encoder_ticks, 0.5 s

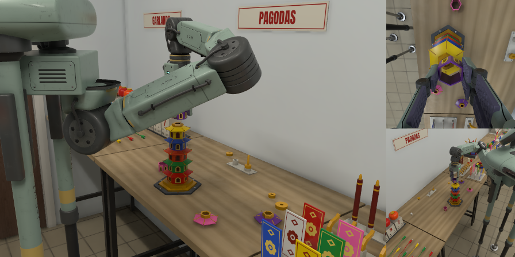R joints 20 113 -62 123 -56 98 -10, 440 261 258, 1 1 -100, 85 53 1, 36. Torso joints 618. Base. Camera 402 -844 507, 7 96 -27, 100 -7 1
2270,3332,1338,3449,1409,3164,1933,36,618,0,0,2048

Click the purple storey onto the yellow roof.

2270,3330,1341,3465,1418,3159,1975,0,618,0,0,2048
